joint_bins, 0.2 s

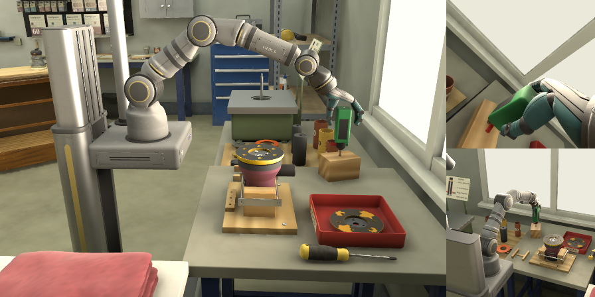R joints 4 42 -4 71 13 27 -12, 675 -39 182, 7 3 -100, 100 -4 7, 64, tips 13 1 104, 18 77 105, 3 78 105. Torso joints 518. Base. Camera 397 -1211 521, -7 94 -34, 100 7 -2

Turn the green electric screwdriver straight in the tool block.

127 126 127 126 127 132 129 217 127 126 128 128 131 128 128 130 128 128 128 128 128
